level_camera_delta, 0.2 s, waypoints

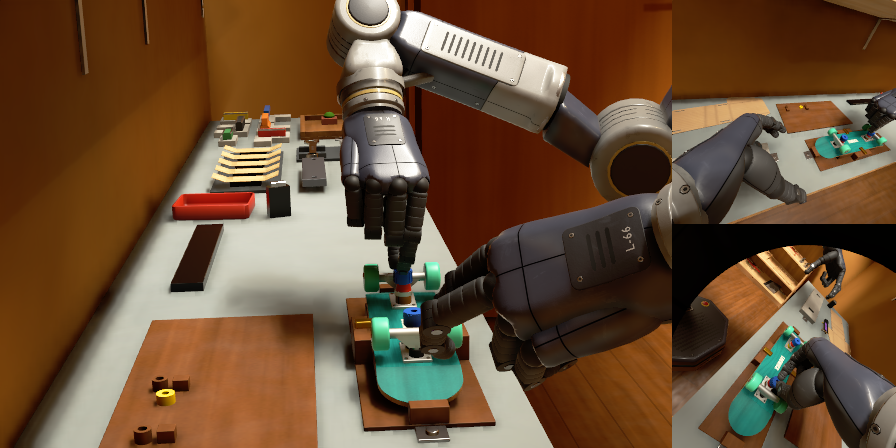R 52 264 863, -2 100 0, 15 0 -99, 0, tips 13 40 122, 17 54 123, 7 45 63, -10 43 56, -22 41 51. L 111 210 544, -2 70 71, 100 0 3, 91, tips 15 6 124, 24 -100 125, 6 -101 125, -10 -40 66, -21 -39 59. Base. Camera 331, -1 26 97, 100 3 0

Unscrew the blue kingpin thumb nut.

R503505502501426497500t503506498i501494498m500500500r500500500l501500502 L499500500500500500501t500501500m500499500r500500500l500500500 B500501500
